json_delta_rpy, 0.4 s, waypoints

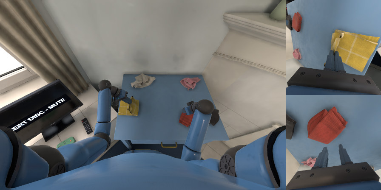R 425 -307 274, 37 0 -93, -32 94 -12, 36. L 497 100 264, -4 -59 -81, 5 81 -59, 5. Base. Head 0 56. Camera 101 0 948, 56 0 -83, 0 -100 0

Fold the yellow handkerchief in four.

{"right": {"position": {"x": 0.3, "y": 0.1, "z": 0.1}}, "left": {"position": {"x": 1.7, "y": 35.2, "z": -28.9}, "rotation": {"roll": -9.1, "pitch": 0.6, "yaw": 0.0}, "grip": 0.07}, "base": {"forward": 0.1, "left": 0.0, "turn_left": 0.0}}
